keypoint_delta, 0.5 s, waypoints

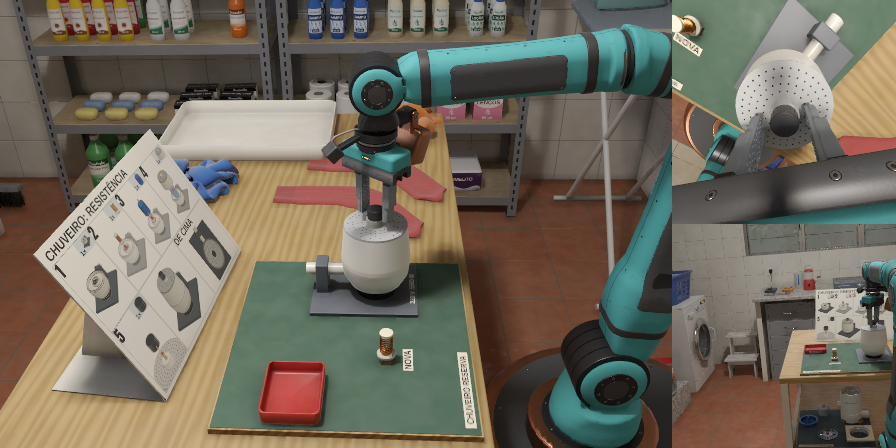R 49 618 1039, 0 100 0, -73 0 69, 44. Camera 805, -2 53 85, 100 3 0

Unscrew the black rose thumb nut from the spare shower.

R500500500468500530531500470
